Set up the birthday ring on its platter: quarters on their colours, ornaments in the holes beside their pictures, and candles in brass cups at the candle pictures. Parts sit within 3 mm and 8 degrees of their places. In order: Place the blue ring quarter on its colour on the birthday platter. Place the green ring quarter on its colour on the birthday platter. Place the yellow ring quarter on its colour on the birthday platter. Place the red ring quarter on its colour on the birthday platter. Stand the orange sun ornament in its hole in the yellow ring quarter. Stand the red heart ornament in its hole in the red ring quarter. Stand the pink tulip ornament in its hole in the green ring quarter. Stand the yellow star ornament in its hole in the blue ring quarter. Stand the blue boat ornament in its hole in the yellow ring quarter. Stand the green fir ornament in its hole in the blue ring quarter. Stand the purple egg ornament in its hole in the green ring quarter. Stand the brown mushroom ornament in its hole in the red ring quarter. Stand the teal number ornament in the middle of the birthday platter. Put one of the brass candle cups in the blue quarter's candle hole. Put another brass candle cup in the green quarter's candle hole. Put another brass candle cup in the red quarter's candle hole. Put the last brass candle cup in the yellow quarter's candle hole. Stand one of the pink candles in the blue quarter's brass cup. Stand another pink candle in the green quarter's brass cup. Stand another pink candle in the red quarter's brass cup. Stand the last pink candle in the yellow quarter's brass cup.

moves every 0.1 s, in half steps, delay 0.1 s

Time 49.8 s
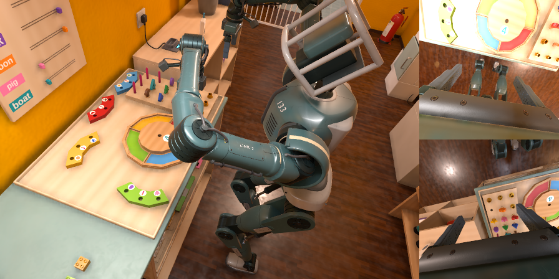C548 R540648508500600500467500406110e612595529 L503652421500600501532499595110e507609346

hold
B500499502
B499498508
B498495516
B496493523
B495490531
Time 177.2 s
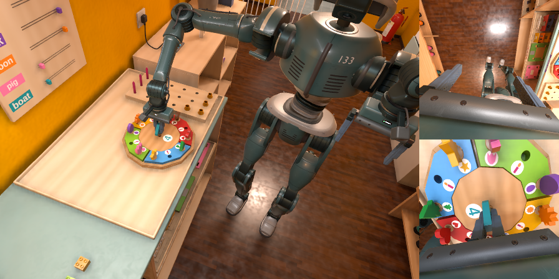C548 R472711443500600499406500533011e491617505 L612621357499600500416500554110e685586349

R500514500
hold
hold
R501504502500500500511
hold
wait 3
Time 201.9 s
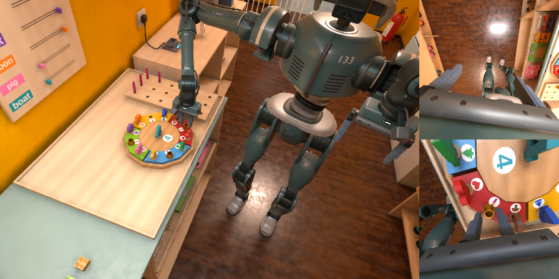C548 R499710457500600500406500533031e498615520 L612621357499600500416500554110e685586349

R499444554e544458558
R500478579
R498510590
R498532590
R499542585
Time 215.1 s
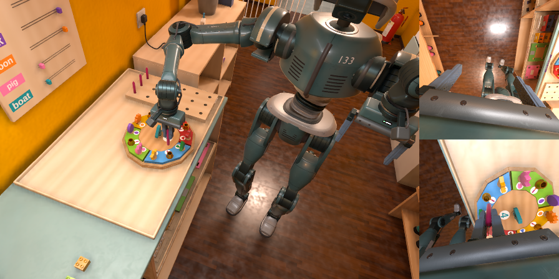C548 R485690417500600500406500534011e490628493 L612621357499600500416500554110e685586349

R501512496
hold
hold
R503516503502498499500
R504532507
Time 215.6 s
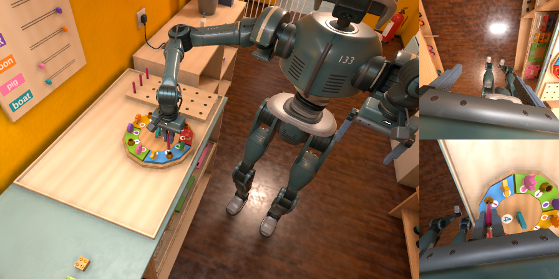C548 R485693416500600500406500534011e490630490 L612621357499600500416500554110e685586349

R504534507500498500500
R503526503
R501524502
R500524500
R500524500
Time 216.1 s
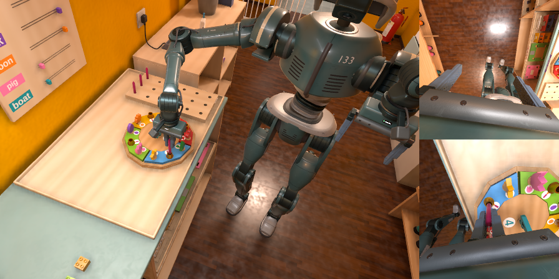C548 R486701417500600500406500533011e491632490 L612621357499600500416500554110e685586349

R500522500
R500514500
hold
hold
R500502500499500498511
hold
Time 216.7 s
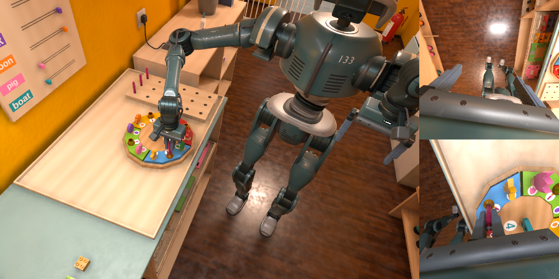C548 R486705417500600500406500533011e491634490 L612621357499600500416500554110e685586349

R500502500500500500500
hold
hold
hold
R499472498
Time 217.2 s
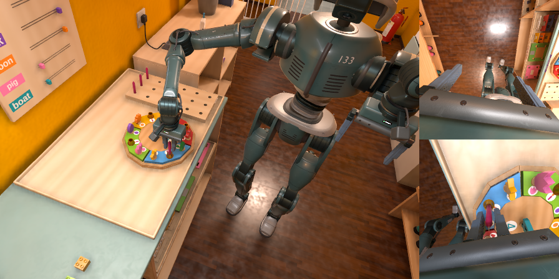C548 R486705417500600500406500533022e491634490 L612621357499600500416500554110e685586349

R498442501
R494418510
R488412522500500500508
R472428547
R460456572
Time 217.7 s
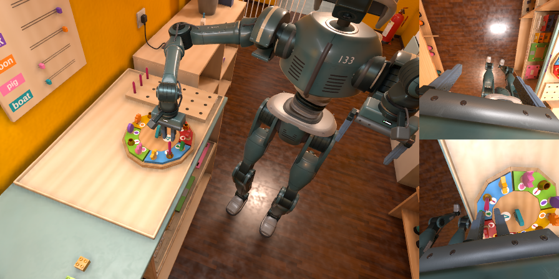C548 R485689419500600500405500533023e490628494 L612621357499600500416500554110e685586349

R454486586
R451506591
R449516591
R449516591502502499500
R450516593
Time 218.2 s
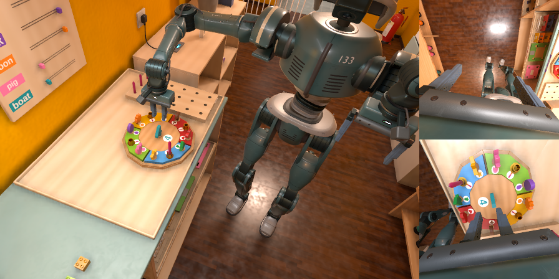C548 R473686441500600500405500533030e494618512 L612621357499600500416500554110e685586349

R450516593
R449516591
R451516591
R451516591
R451516591
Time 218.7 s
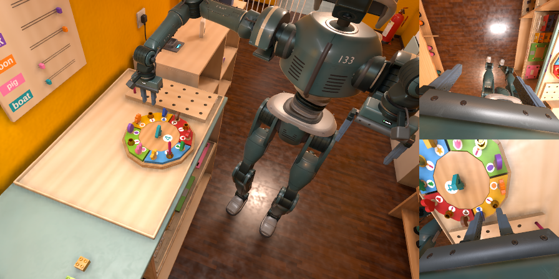C548 R459690466500600500406500533030e500609523 L612621357499600500416500554110e685586349

R449516591e511492516
R449516591e510496512
R451516591e504500505
R451516593
R449516591
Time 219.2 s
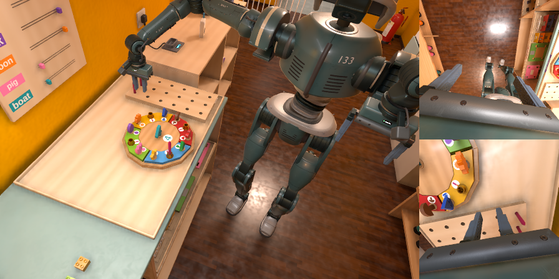C548 R445694491500600500406501534030e502607526 L612621357499600500416500554110e685586349

R450516589
R459522576
R469530559
R482544532
R493556512
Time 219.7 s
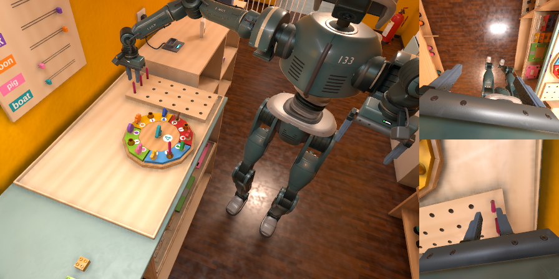C548 R433700512500600499406501534030e500612523 L612621357499600500416500554110e685586349

R501560502
R500554500
R500532500
hold
hold
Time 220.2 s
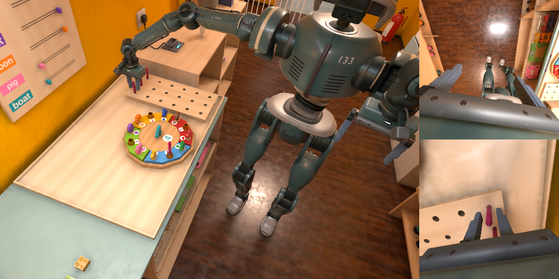C548 R433714514500600500406500534030e497620517 L612621357499600500416500554110e685586349

hold
R500500500500502500478
hold
R500500500
hold
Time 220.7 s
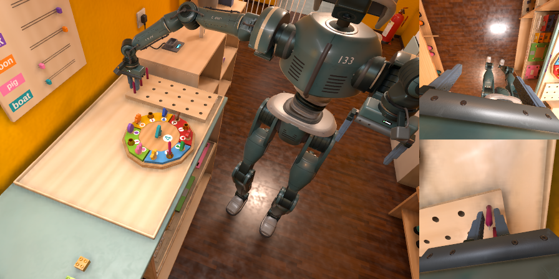C548 R433714514500600500406500534017e497620517 L612621357499600500416500554110e685586349

hold
hold
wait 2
R499474498
R499444498
R502424491
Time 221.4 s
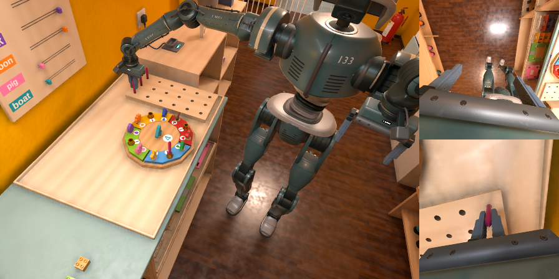C548 R432710513500600500406500534011e497619518 L612621357499600500416500554110e685586349

R503422481
R505432459
R507446438
R511468416
R514484403
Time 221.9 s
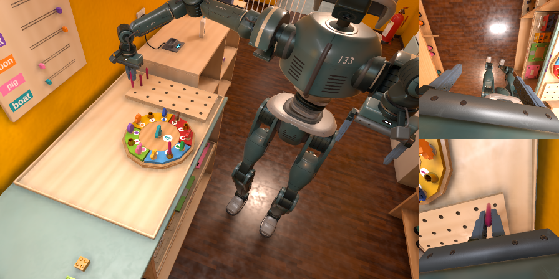C548 R434692503500600500406500534011e501610524 L612621357499600500416500554110e685586349

R516494394
R516496394
R518498393
R516498394
R516498394
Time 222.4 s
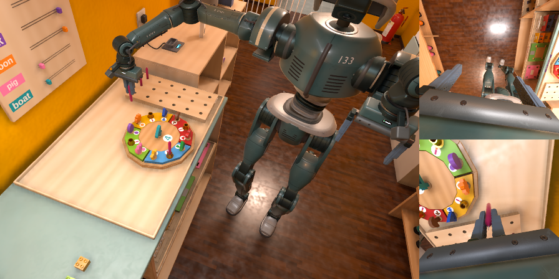C548 R438690475500600500406500534011e497614518 L612621357499600500416500554110e685586349

R516496394498498501500e478522450
R516496394
R516494394
R518498393
R515500398
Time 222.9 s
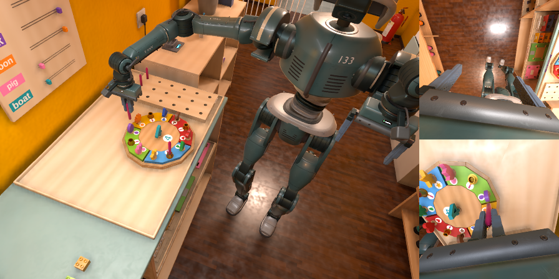C548 R443689446500600500406500534011e492621504 L612621357499600500416500554110e685586349

R511514422
R509528450
R504524476
hold
hold
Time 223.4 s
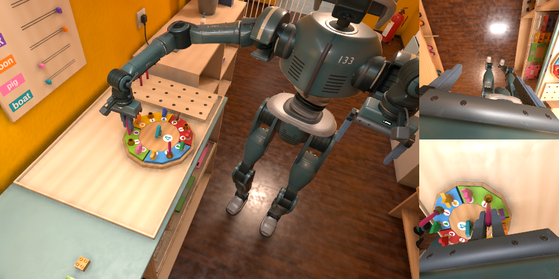C548 R445693431500600500406500534011e489627490 L612621357499600500416500554110e685586349

hold
R502516499
R502532499501500502500
R502534499
R499526498
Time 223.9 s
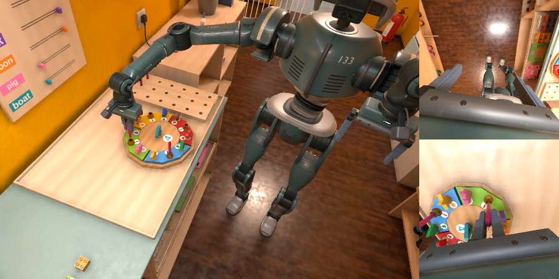C548 R445697431500600500406500534011e490628490 L612621357499600500416500554110e685586349

R500524500
R500524500
R500522500
R502522499
R502514499
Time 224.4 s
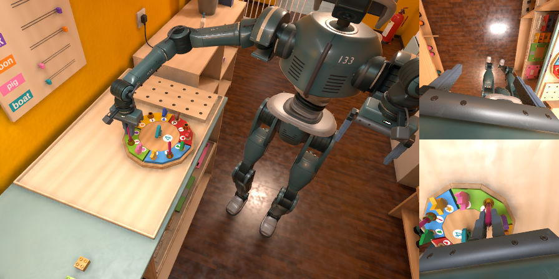C548 R445704430499600500406500534011e490630488 L612621357499600500416500554110e685586349

hold
hold
R501500502500498500511
hold
R500500500
hold
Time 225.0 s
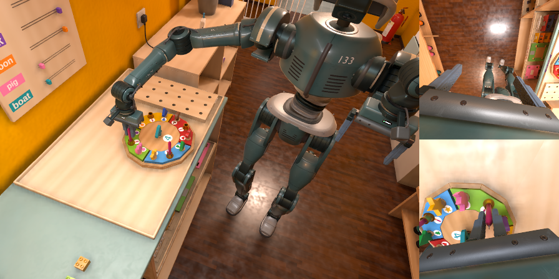C548 R445705431499600500406499533020e490631488 L612621357499600500416500554110e685586349

hold
hold
R500494500
R500470500
R499442502
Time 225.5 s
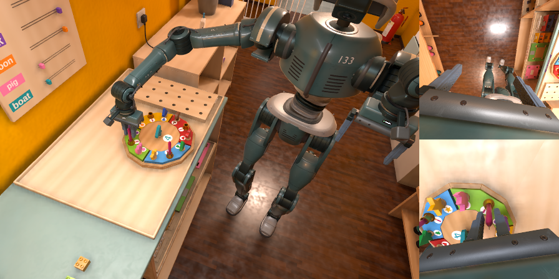C548 R445704430499600500406500533022e490631488 L612621357499600500416500554110e685586349

R497420519
R495414541500502500508
R494444573
R492482598
R492506612
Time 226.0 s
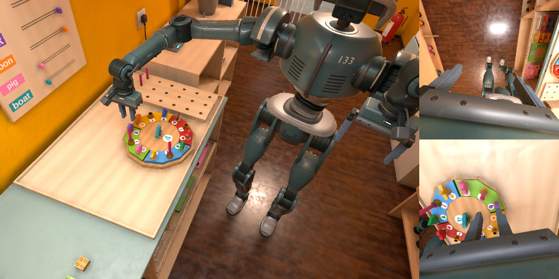C548 R445687439499600500406499533030e490623499 L612621357499600500416500554110e685586349

R492514612499500498500
R492516610
R492516610
R492516610
R492514612
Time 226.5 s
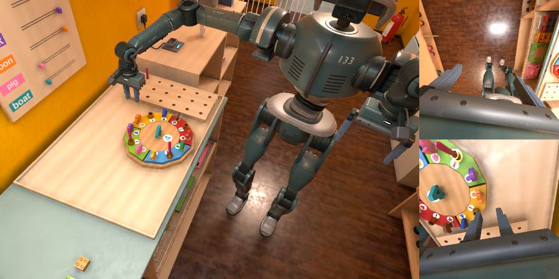C548 R442690469500600499406500534030e497615517 L612621357499600500416500554110e685586349

R492514610
R492514610
R492516610502500499500
R492516612
R492514612
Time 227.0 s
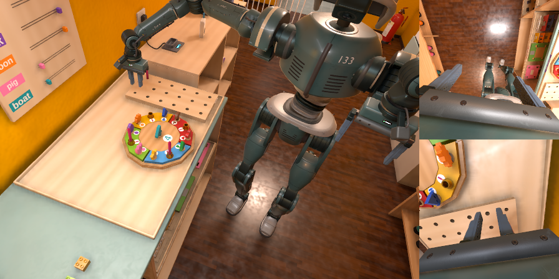C548 R440694499500600500406500534030e502607526 L612621357499600500416500554110e685586349

R491514608e508504512
R493518600e499512504
R494526581499500498500
R498542551
R499558517
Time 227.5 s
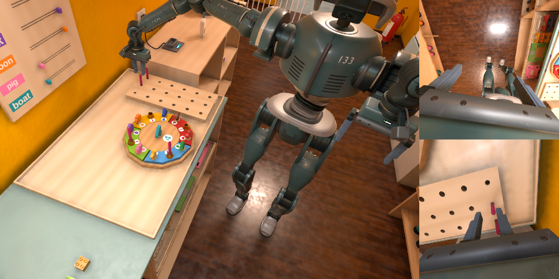C548 R438699527500600499406501534030e503608528 L612621357499600500416500554110e685586349

R501564504
R500558500
R500536500
hold
hold
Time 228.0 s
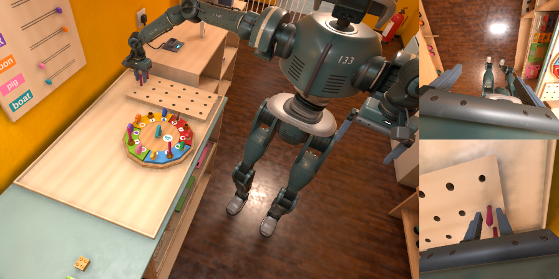C548 R438714529501600499406501534030e499616521 L612621357499600500416500554110e685586349

hold
R500500500500500500478
hold
R500500500
hold
hold
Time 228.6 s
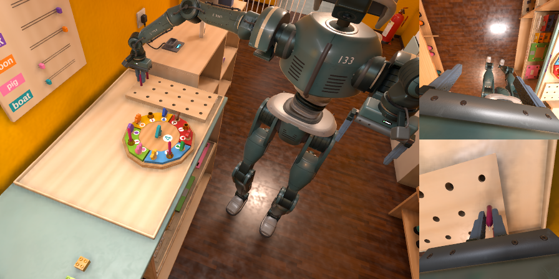C548 R438714529500600500406500534012e499616521 L612621357499600500416500554110e685586349

hold
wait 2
R500472500
R501444498
R507424494
R512422484
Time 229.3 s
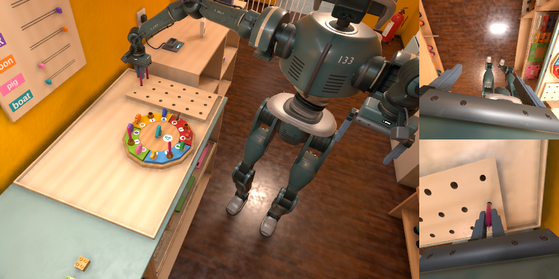C548 R438706529500600500406500534011e501612524 L612621357499600500416500554110e685586349

R524432468
R540446451
R555466437e535458529
R564484426e529468523
R568494418
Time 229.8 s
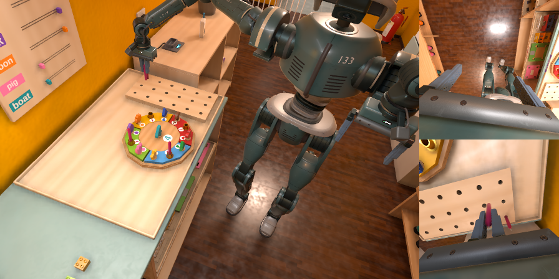C548 R449691517500600500406500534011e510599534 L612621357499600500416500554110e685586349

R570496418
R570498418
R570498418498500501500
R570496418
R570496418
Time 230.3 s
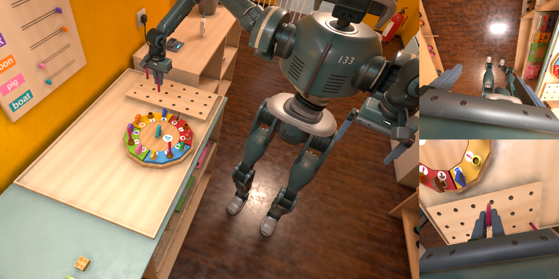C548 R467690495499600500406499534011e513592535 L612621357499600500416500554110e685586349

R570498418e490510494
R570498418e485520492
R570496418
R570496418
R570496418
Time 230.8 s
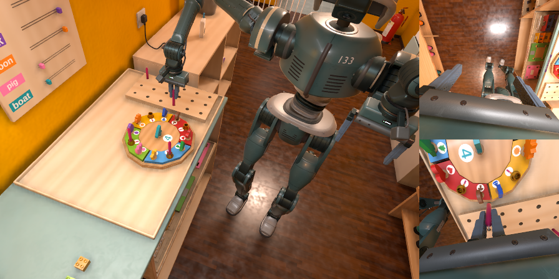C548 R487689473500600500406500533011e510595533 L612621357499600500416500554110e685586349

R567500423
R552516440
R535528461
R517522481498500499500
hold
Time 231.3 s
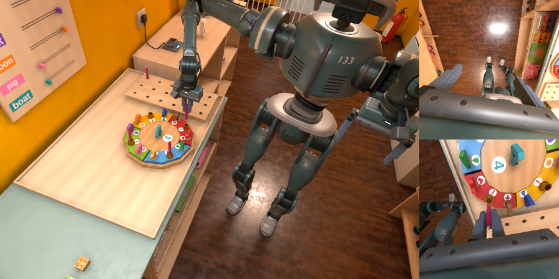C548 R500692457500600500406500534011e502606525 L612621357499600500416500554110e685586349

hold
R500500500
R500504500
R497518505
R494530508
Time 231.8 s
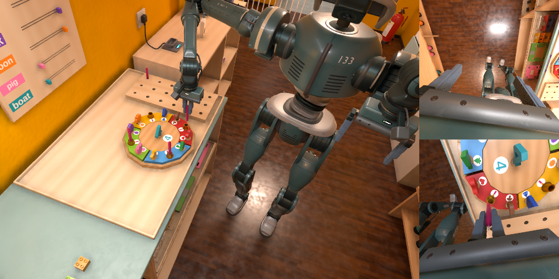C548 R500693456500600499406500534011e501606525 L612621357499600500416500554110e685586349

R494532508
R497528503
R501524502
R500524500
R499524498
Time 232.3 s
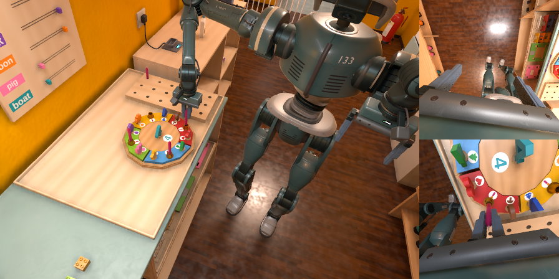C548 R499701458500600499406500534011e500609523 L612621357499600500416500554110e685586349

R501522498
R499514498
hold
hold
hold
R500500500502500499511
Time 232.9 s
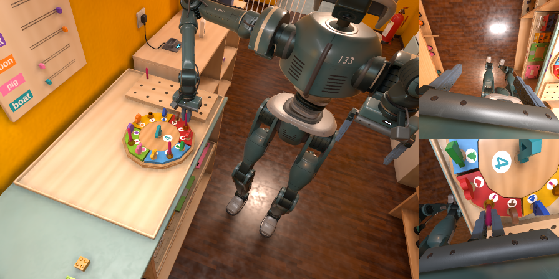C548 R499705457500600499406500534011e499611522 L612621357499600500416500554110e685586349

hold
R500500500
hold
hold
hold
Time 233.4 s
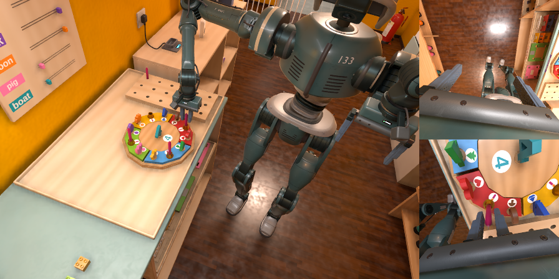C548 R499705457500600500406500534022e499612522 L612621357499600500416500554110e685586349

hold
R500472500
R498440501
R492416508
R486408523500500500508
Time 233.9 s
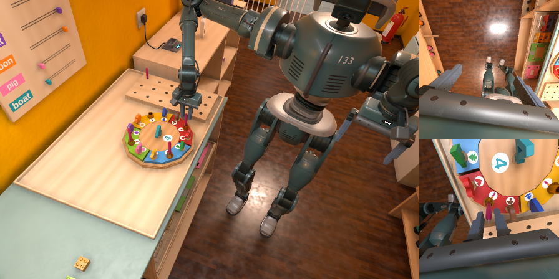C548 R499699457500600500406500534022e500608523 L612621357499600500416500554110e685586349

R468426549e547440549
R454456571
R445486584
R441508592
R441518592
